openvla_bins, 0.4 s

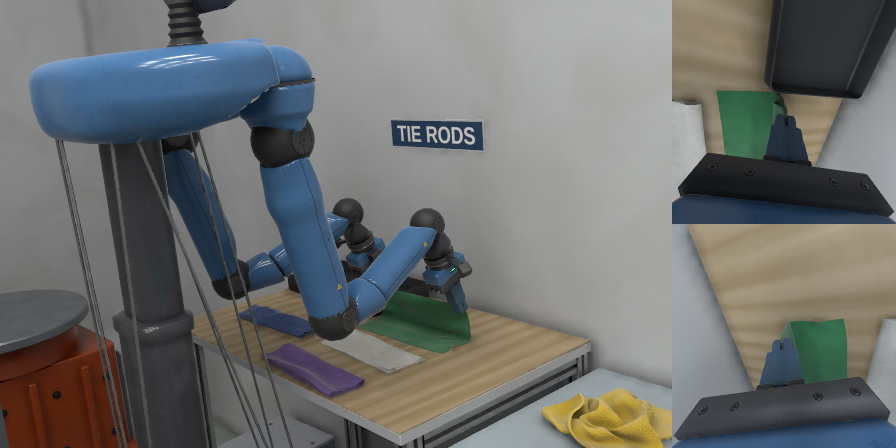R 282 187 1784, 38 83 41, -70 55 -46, 3. L 115 158 1987, 38 83 42, 70 -55 45, 3. Base. Camera 1544, -9 -97 -22

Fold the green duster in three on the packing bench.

128 131 129 130 128 125 0 128 131 128 130 128 125 0 128 128 128
